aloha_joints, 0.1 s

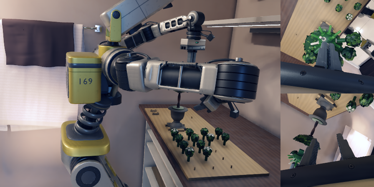R joints 101 62 -112 114 -33 42 66, 388 -92 991, -3 85 -52, -75 -37 -55, 42. L joints 114 24 -87 89 -68 103 -9, 426 74 1122, 0 0 -100, -97 -23 0, 4. Torso joints 387. Base. Camera -163 -886 1255, 33 91 -25, 94 -33 6
[1.998, 0.420, -1.515, 1.550, -1.179, 1.800, -0.157, 0.03, 1.769, 1.082, -1.955, 1.997, -0.569, 0.727, 1.150, 0.38, 0.387, 0.000, 0.000, 0.000]

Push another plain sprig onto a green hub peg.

[1.999, 0.421, -1.520, 1.550, -1.178, 1.797, -0.266, 0.00, 1.831, 1.042, -2.048, 1.974, -0.655, 0.756, 1.315, 0.38, 0.388, 0.000, 0.000, 0.000]
